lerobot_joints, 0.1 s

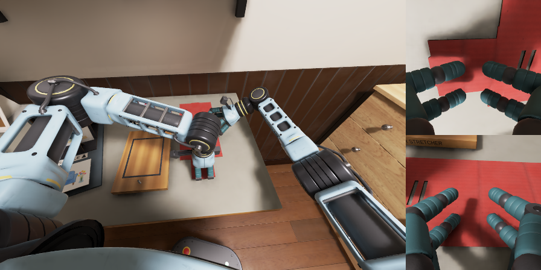R joints 64 -2 -47 37 98 -83 3, 547 94 32, -26 80 -54, 94 34 5, 34, tips 19 -25 131, 19 25 131, -19 25 131, -19 -25 131. L joints 93 34 -99 126 -103 87 113, 376 79 16, 18 6 -98, 92 34 19, 16, tips 19 16 109, 19 -16 109, -19 -16 109, -19 16 109. Torso joints 677. Base. Head 13 50. Camera 128 18 473, 63 15 -76, 23 -97 0
{"right_j1.pos": 64.4, "right_j2.pos": -1.7, "right_j3.pos": -47.3, "right_j4.pos": 36.9, "right_j5.pos": 97.5, "right_j6.pos": -82.7, "right_j7.pos": 3.0, "right_grip.pos": 31, "right_thumb_x.pos": 18.6, "right_thumb_y.pos": -25.0, "right_thumb_z.pos": 131.3, "right_index_x.pos": 18.6, "right_index_y.pos": 25.4, "right_index_z.pos": 130.8, "right_middle_x.pos": -18.6, "right_middle_y.pos": 25.4, "right_middle_z.pos": 130.8, "right_ring_x.pos": -18.6, "right_ring_y.pos": -25.2, "right_ring_z.pos": 130.9, "left_j1.pos": 92.8, "left_j2.pos": 34.0, "left_j3.pos": -99.0, "left_j4.pos": 125.7, "left_j5.pos": -103.1, "left_j6.pos": 86.7, "left_j7.pos": 112.6, "left_grip.pos": 14, "left_thumb_x.pos": 18.6, "left_thumb_y.pos": 16.2, "left_thumb_z.pos": 109.2, "left_index_x.pos": 18.6, "left_index_y.pos": -15.8, "left_index_z.pos": 109.0, "left_middle_x.pos": -18.6, "left_middle_y.pos": -16.0, "left_middle_z.pos": 108.9, "left_ring_x.pos": -18.6, "left_ring_y.pos": 16.1, "left_ring_z.pos": 109.0, "t1.pos": 677.3, "forward.pos": 0.0, "left.pos": 0.0, "turn_left.pos": 0.0, "pan.pos": 13.2, "tilt.pos": 49.7}

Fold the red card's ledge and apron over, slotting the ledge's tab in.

{"right_j1.pos": 63.8, "right_j2.pos": -1.8, "right_j3.pos": -47.5, "right_j4.pos": 36.6, "right_j5.pos": 97.3, "right_j6.pos": -82.3, "right_j7.pos": 2.3, "right_grip.pos": 31, "right_thumb_x.pos": 18.6, "right_thumb_y.pos": -25.2, "right_thumb_z.pos": 131.3, "right_index_x.pos": 18.6, "right_index_y.pos": 25.5, "right_index_z.pos": 130.7, "right_middle_x.pos": -18.6, "right_middle_y.pos": 25.5, "right_middle_z.pos": 130.7, "right_ring_x.pos": -18.6, "right_ring_y.pos": -52.3, "right_ring_z.pos": 131.7, "left_j1.pos": 93.5, "left_j2.pos": 31.9, "left_j3.pos": -99.2, "left_j4.pos": 129.5, "left_j5.pos": -104.7, "left_j6.pos": 88.8, "left_j7.pos": 117.9, "left_grip.pos": 21, "left_thumb_x.pos": 18.6, "left_thumb_y.pos": 20.1, "left_thumb_z.pos": 109.1, "left_index_x.pos": 18.6, "left_index_y.pos": -19.9, "left_index_z.pos": 108.9, "left_middle_x.pos": -18.6, "left_middle_y.pos": -20.0, "left_middle_z.pos": 108.8, "left_ring_x.pos": -18.6, "left_ring_y.pos": 20.1, "left_ring_z.pos": 108.9, "t1.pos": 676.6, "forward.pos": 0.2, "left.pos": 0.0, "turn_left.pos": 0.0, "pan.pos": 13.2, "tilt.pos": 49.7}
